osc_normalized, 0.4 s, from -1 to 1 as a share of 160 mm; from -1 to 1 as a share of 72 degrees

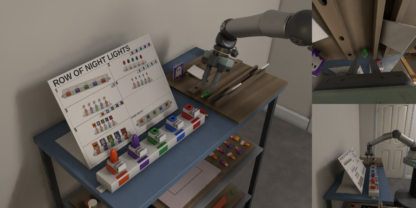R 655 -140 921, 22 44 -87, -89 46 1, 32. Base. Camera 493 1015 1703, 24 -76 -61, -95 -30 0

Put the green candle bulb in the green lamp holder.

[0.010, 0.051, -0.149, 0.082, -0.018, -0.036, 0.42, 0.000, 0.000, 0.000]
